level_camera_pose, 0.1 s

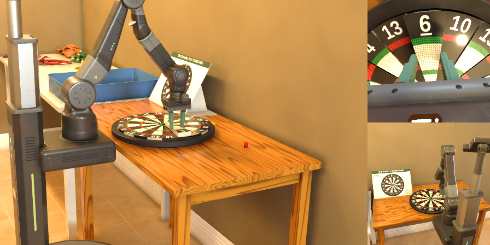R -18 637 2166, 0 100 0, -88 0 -47, 40. Base. Camera 700, 1 28 96, 100 -2 0
R496659792500600500412500453040 B500500500

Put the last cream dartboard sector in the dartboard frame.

R496661792500600500412500453030
